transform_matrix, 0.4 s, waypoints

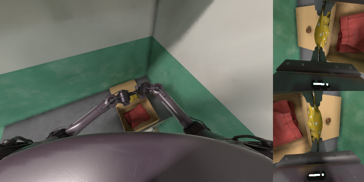R 512 -7 189, 36 24 -90, 82 38 42, 4. L 464 98 189, 42 11 -90, -83 -37 -42, 3. Base. Head 0 58. Camera 124 1 856, 53 0 -85, 0 -100 0
right matrix: -0.442 0.823 0.357 0.512 0.895 0.377 0.237 -0.007 0.061 0.424 -0.904 0.189; gripper: 0.004
left matrix: 0.381 -0.826 0.415 0.464 -0.922 -0.371 0.108 0.098 0.065 -0.424 -0.903 0.189; gripper: 0.003
base: 0.000 0.000 0.000
head: 0.000 1.013

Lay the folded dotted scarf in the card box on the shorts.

right matrix: -0.435 0.844 0.314 0.433 0.898 0.384 0.214 -0.043 0.060 0.375 -0.925 0.098; gripper: 0.001
left matrix: 0.388 -0.843 0.373 0.385 -0.920 -0.382 0.092 0.061 0.064 -0.378 -0.923 0.099; gripper: 0.001
